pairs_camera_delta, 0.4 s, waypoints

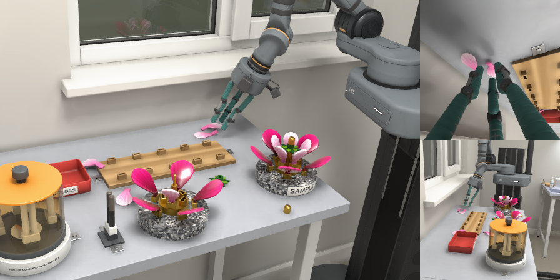R 32 -57 1586, -49 72 49, 57 69 -45, 27. Base. Camera 746, 7 -88 -47

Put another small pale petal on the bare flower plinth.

position x=-15 y=+23 z=+16 rotation rx=-0.2 ry=+0.0 rz=+0.4
